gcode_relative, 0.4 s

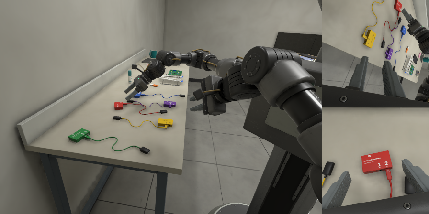R 356 -724 73, 68 -29 -67, -38 -92 0, 90. L 323 -273 195, -7 -78 -63, -34 -57 75, 26. Camera 755 105 454, -54 -71 -44, -81 59 5

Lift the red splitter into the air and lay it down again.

T1 G91 G1 X13.5 Y-5.7 Z-9.3 A1.4 B2.7 C-0.2 S83.6
